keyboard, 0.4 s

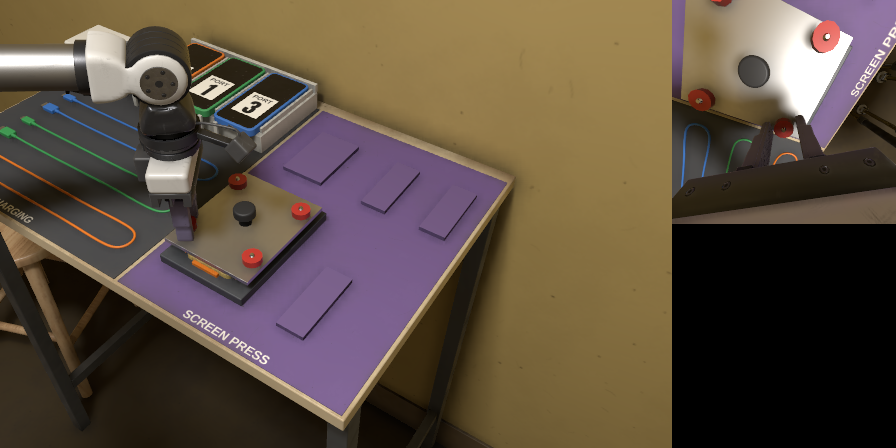R -178 570 596, 0 100 0, 3 0 -100, 33. Base. Camera 1471, 2 69 72, 100 -3 0

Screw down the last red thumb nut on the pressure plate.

> q8 x23
